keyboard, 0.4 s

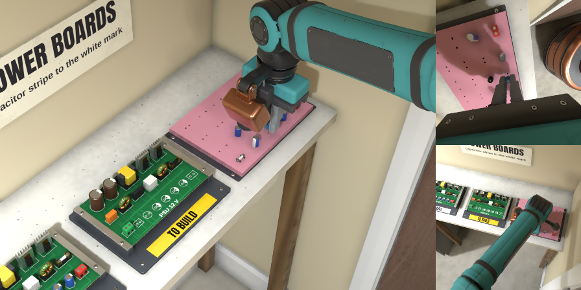R 120 847 849, 0 100 0, 78 0 -63, 9. Camera 873, 2 73 68, 100 -3 0

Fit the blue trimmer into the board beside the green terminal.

> a58 r20 s56 x9
